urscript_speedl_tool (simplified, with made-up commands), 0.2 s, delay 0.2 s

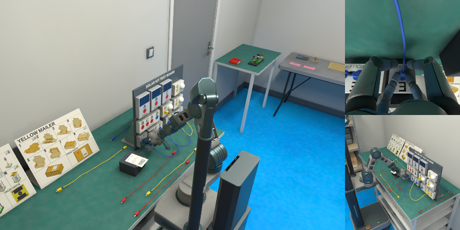R -113 1144 1470, -56 73 39, -83 -48 -29, 30, tips 0 -29 157, 28 0 157, 0 20 158, -18 0 158. Base. Camera 1214, 2 53 85, 100 -4 0

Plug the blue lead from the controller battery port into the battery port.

speedl(in_tool([0.000, 0.000, 0.003, 0.00, 0.00, 0.00]), a=5)
rq_move(194)
set_thumb([0.000, 0.000, 0.000])
set_index([0.000, 0.000, 0.000])
set_middle([0.000, 0.008, 0.007])
set_ring([-0.001, 0.000, 0.009])
set_base([0.000, 0.000, 0.00])
